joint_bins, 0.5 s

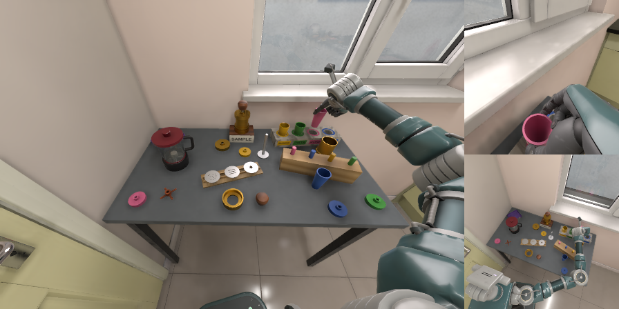R joints 87 68 -80 74 -132 67 -75, 660 -556 174, 56 8 -83, 13 -99 -1, 28, tips 15 17 125, 15 75 126, 7 44 70, -10 41 63, -21 40 57. Torso joints 614. Base. Head -13 44. Camera 133 -24 519, 70 -16 -70, -22 -97 0

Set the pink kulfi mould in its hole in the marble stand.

119 127 124 121 126 115 134 65 128 128 128 128 129 128 128 128 129 128 128 129 128 128 129 128 128 128 128 128 128
